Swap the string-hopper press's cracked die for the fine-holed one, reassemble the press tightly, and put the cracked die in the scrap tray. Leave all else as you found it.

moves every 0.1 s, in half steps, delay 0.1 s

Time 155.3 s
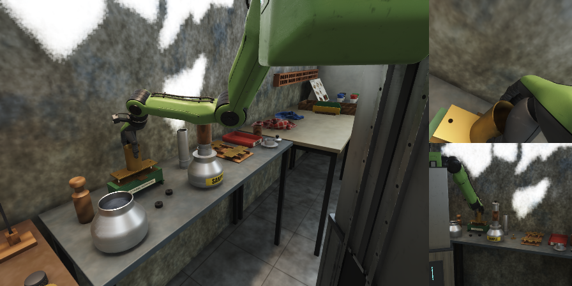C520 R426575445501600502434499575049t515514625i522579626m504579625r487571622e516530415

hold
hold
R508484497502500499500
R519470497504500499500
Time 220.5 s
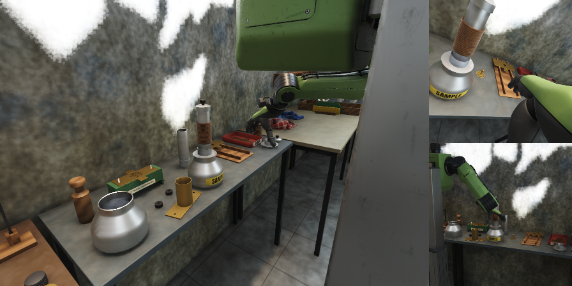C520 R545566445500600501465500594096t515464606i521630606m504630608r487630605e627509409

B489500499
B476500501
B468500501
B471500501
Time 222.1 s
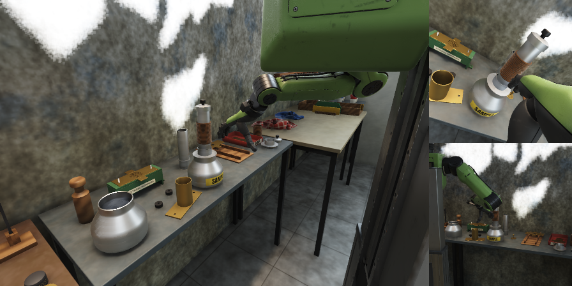C520 R516566430501600501433500575096t515464606i521630606m504630608r487630605e603510424

B500500574
B500500567
B500500559
B500500549
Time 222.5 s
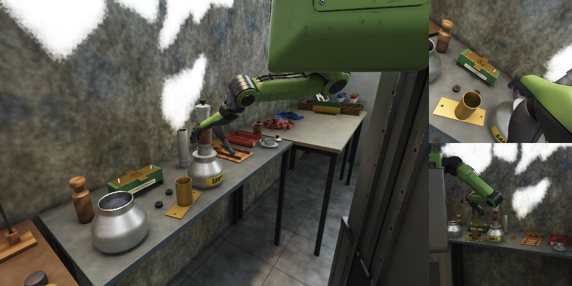C520 R498566421501600501421500561096t515464606i521630606m504630608r487630605e588510431

B500500537
R503500500 B500500524
B500500511
hold
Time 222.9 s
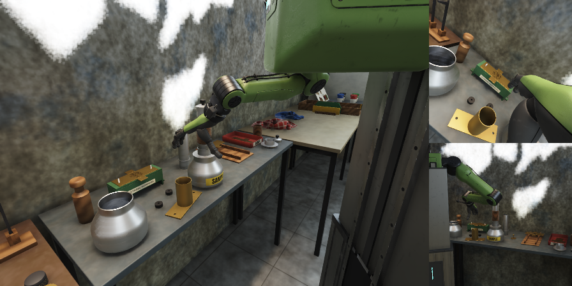C520 R488566414500600502414500551096t515464606i521630606m504630608r487630605e576510434

hold
hold
hold
hold
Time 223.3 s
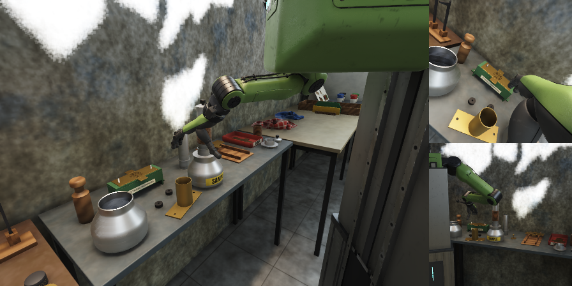C520 R488566414500600502414500551096t515464606i521630606m504630608r487630605e576510434

R493506504t500505505i500493506m500494506r500494506
R486516512501502502500t500512509i500488510m500488510r500489510
R475530521503502501500t500512509i500489509m500488509r500488510
R466542529503502501500t500509507i500489509m500487509r500487509
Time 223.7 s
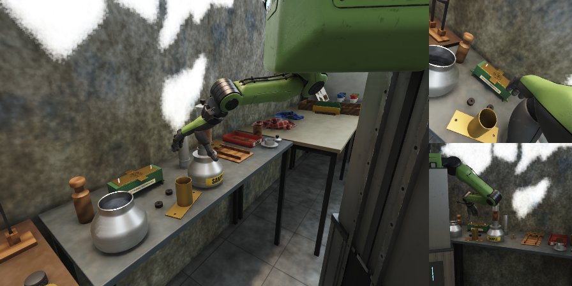C520 R486568415500600502414499552096t515471613i521622614m504622615r487623612e575511433

R455558534503504501500t500505504i500489508m500488508r500486508
R449568536t500504502i500487507m500488506r500486506
R456564528t500504501i500483505m500488503r500487503
R469552518t500505502i500486503m500488501r500489501
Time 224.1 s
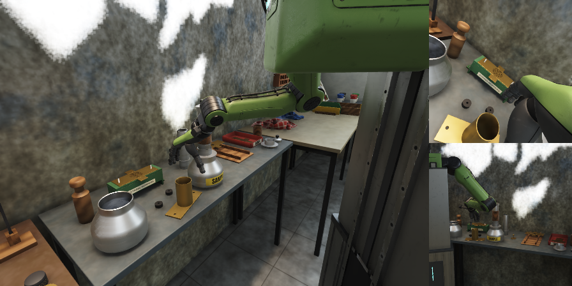C520 R477581422500600504415498553096t515479618i521607623m504607624r488606621e571522425

R483538511500498500500t500508504m500489500r500490500
R493528504t500507504i500495500m500494500r500496500
R498514501t500510504m500496500r500497500
R498504501t500510502i500498500
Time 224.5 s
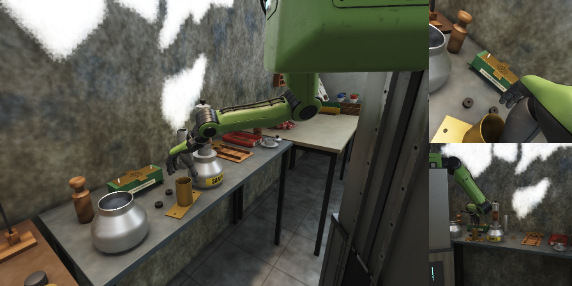C520 R474589424500600503415499552092t515487623i521594625m504595625r488595622e568527420

Rt500509501
R500500500500500500500t500506500
R500502500t500501500i500499500
R503512501t500506501i500496500m500497500
R502526503498498501500t500501500i501500500m500499500
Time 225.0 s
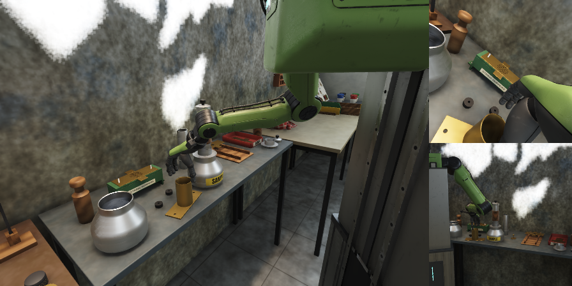C520 R474589424500600503415499552080t515498624i521593625m504593625r488594622e568528419

R501536502t500507500i500497500m500498500
R503542501497498499500t500500499i500502500m500501500
R501536502t500499500
R500526500
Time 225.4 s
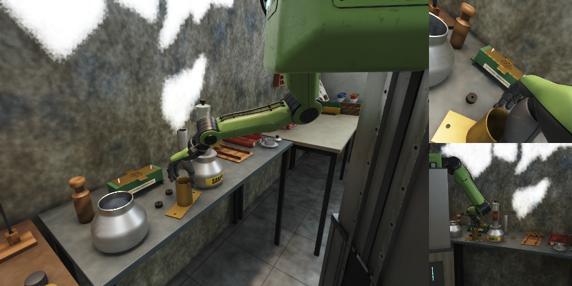C520 R475596424500600502414499551073t515503624i521591625m504592625r488594622e568529417

R500518500
R500512500500500500500
R500506500
hold
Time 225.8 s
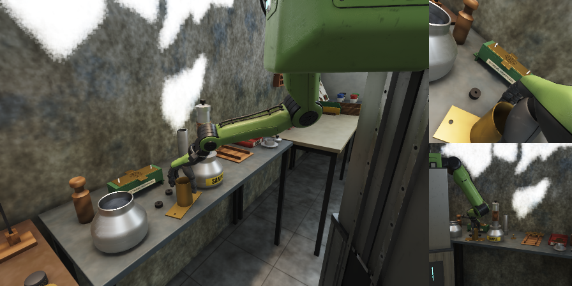C520 R475600424501600501414500551077t515500625i521593625m504593625r488594622e567531415

hold
Rt500507500i500492500m500491500r500492500
Rt500511500i500488500m500488500r500489500
Rt500511500i500488500m500488500r500489500
Rt500510500i500488500m500488500r500488500
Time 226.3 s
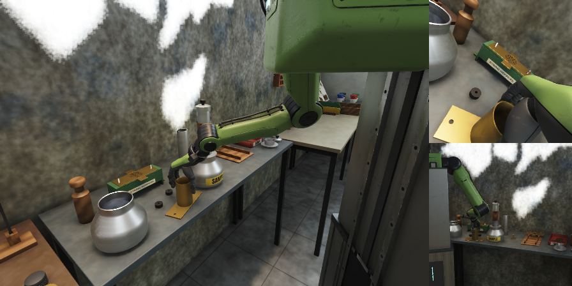C520 R475601424501600501414500551060t515508625i521584625m504583625r488585622e567531415

Rt500510500i500488500m500488500r500488500
Rt500504500i500498500m500499500r500495500
R502500499500500500500t501519497i500492498m500498498
Rt503533493i499486497m500494498
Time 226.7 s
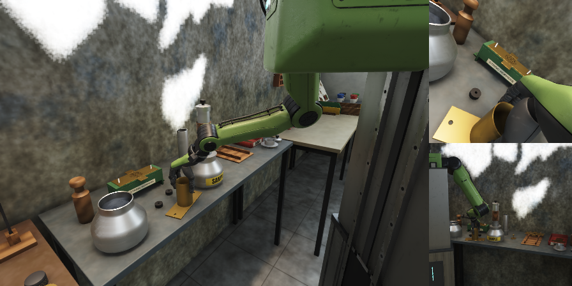C520 R474600424500600501414500551052t515510625i521577626m504577626r488574622e567531415

Rt503535491i499482496m500491497
Rt503536490i499477495m500486497r500499500
Rm501485497r500496500
hold
